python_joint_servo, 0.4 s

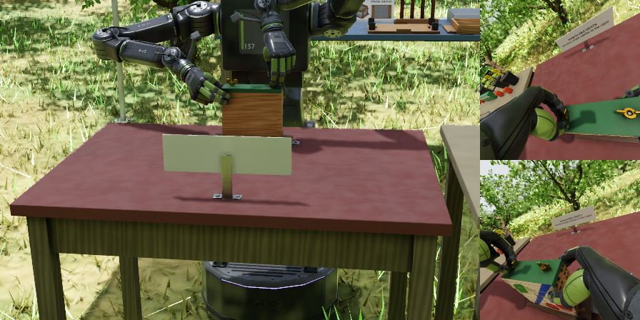R joints 64 66 -81 132 33 -25 114, 414 -68 137, 0 87 -49, 100 1 2, 49, tips 15 14 124, 24 78 125, 6 79 125, -10 43 56, -22 42 51. L joints 126 21 -111 121 85 -86 122, 410 68 183, -3 -2 -100, -90 -44 3, 14, tips 16 -32 124, 24 -61 125, 6 -61 125, -10 -40 66, -21 -39 60. Torso joints 349. Base. Camera 2342 302 616, -93 -16 -32, -17 99 -2
right.servo_j([1.118, 1.156, -1.413, 2.311, 0.569, -0.432, 1.993])
right.gripper.move(0.049)
right.move_thumb(0.015, 0.014, 0.124)
right.move_index(0.024, 0.078, 0.125)
right.move_middle(0.006, 0.079, 0.125)
right.move_ring(-0.010, 0.043, 0.056)
right.move_little(-0.022, 0.042, 0.051)
left.servo_j([2.197, 0.374, -1.934, 2.114, 1.485, -1.498, 2.127])
left.gripper.move(0.014)
left.move_thumb(0.016, -0.032, 0.124)
left.move_index(0.024, -0.061, 0.125)
left.move_middle(0.006, -0.061, 0.125)
left.move_ring(-0.010, -0.040, 0.066)
left.move_little(-0.021, -0.039, 0.060)
torso.move(0.349)
base.move(0.000, 0.000, 0.000)

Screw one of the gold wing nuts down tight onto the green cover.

right.servo_j([1.122, 1.154, -1.423, 2.307, 0.582, -0.434, 1.988])
right.gripper.move(0.034)
right.move_thumb(0.020, 0.051, 0.114)
right.move_index(0.021, 0.061, 0.122)
right.move_middle(0.006, 0.058, 0.119)
left.servo_j([2.171, 0.521, -1.914, 2.206, 1.343, -1.331, 1.790])
left.gripper.move(0.013)
left.move_thumb(0.014, -0.033, 0.125)
